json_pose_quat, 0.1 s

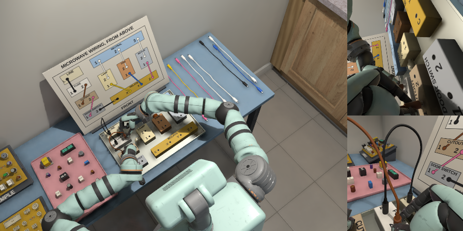R 560 -3 58, -35 54 -77, 82 57 3, 0, tips 14 30 104, 14 49 106, 5 38 53. L 490 47 58, 53 36 -77, -59 81 -2, 0, tips 12 -31 104, 13 -51 105, 6 -38 53. Base. Camera -75 102 1289, 42 -23 -88, -57 -82 -6
{"right": {"position": [0.560, -0.003, 0.058], "rotation": [0.297, -0.429, -0.836, -0.171], "gripper": 0.000, "thumb": [0.014, 0.030, 0.104], "index": [0.014, 0.049, 0.106], "middle": [0.005, 0.038, 0.053]}, "left": {"position": [0.490, 0.047, 0.058], "rotation": [0.328, -0.294, 0.893, 0.095], "gripper": 0.000, "thumb": [0.012, -0.031, 0.104], "index": [0.013, -0.051, 0.105], "middle": [0.006, -0.038, 0.053]}, "base": [0.000, 0.000, 0.000]}

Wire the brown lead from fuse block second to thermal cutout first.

{"right": {"position": [0.559, -0.003, 0.056], "rotation": [0.296, -0.430, -0.836, -0.169], "thumb": [0.014, 0.044, 0.099], "index": [0.016, 0.033, 0.100]}, "left": {"position": [0.490, 0.047, 0.054], "rotation": [0.327, -0.294, 0.893, 0.096], "thumb": [0.015, -0.043, 0.100], "index": [0.015, -0.038, 0.101]}}
